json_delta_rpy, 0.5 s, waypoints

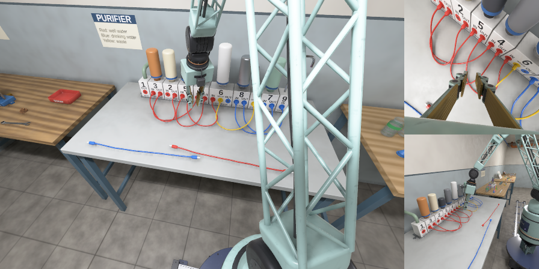R 768 -97 127, 27 -3 -96, -5 -100 1, 27. Base. Head -24 45. Camera 55 177 651, 65 -29 -70, -41 -91 0

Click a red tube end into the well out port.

{"arm": {"position": {"x": -86.4, "y": 90.2, "z": -0.8}, "rotation": {"roll": 1.0, "pitch": 0.9, "yaw": 31.4}}, "base": {"forward": -0.1, "left": 0.0, "turn_left": 0.0}}
